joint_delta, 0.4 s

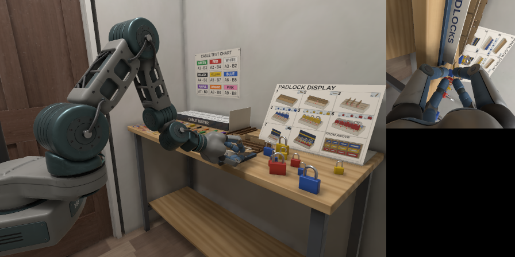R joints 26 -62 36 136 35 -51 67, 678 100 867, 90 20 -39, 44 -39 81, 19, tips 0 -19 157, 19 0 157, 0 19 157, -19 0 157. Torso joints 531. Base. Camera 338 -570 1146, 25 94 -24, 96 -27 -4

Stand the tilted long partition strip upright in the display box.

R500505503490492502489500t500499500i500500500m500500500r500500500 B500500500
